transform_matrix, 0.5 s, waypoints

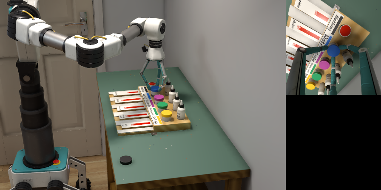R 618 -207 77, 0 0 -100, 100 8 0, 41, tips 0 -26 199, 24 13 199, -23 13 199. Base. Camera 410 -1889 842, 8 90 -43, 100 -9 -1
matrix: -0.080 0.997 -0.002 0.618 0.997 0.080 -0.001 -0.207 -0.001 -0.002 -1.000 0.077; gripper: 0.041; thumb: 0.000 -0.026 0.199; index: 0.024 0.013 0.199; middle: -0.023 0.013 0.199
base: 0.000 0.000 0.000

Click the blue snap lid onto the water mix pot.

matrix: -0.082 0.997 0.002 0.618 0.997 0.082 0.005 -0.207 0.005 0.002 -1.000 0.066; gripper: 0.026; thumb: 0.000 -0.019 0.197; index: 0.012 0.007 0.195; middle: -0.009 0.006 0.195
base: 0.000 0.001 0.000
